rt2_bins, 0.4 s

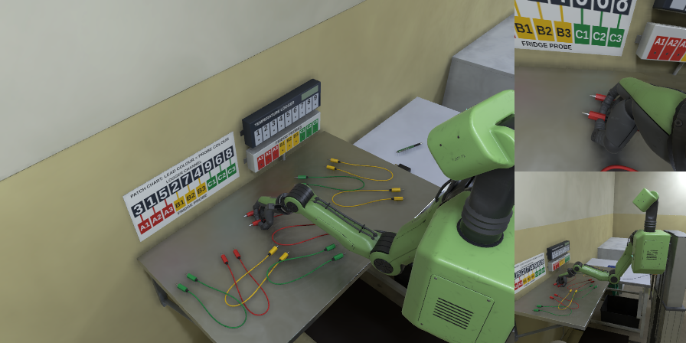R 647 -178 -5, 25 35 -90, 82 -57 1, 1, tips 19 35 105, 20 58 107, 7 44 67, -10 41 59. Base. Camera 45 568 1030, 47 -60 -65, -83 -56 -8

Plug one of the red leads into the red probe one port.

0 129 128 159 129 128 127 255 128 130 127 128 126 127 128 128 126 128 129 126 128 128 128
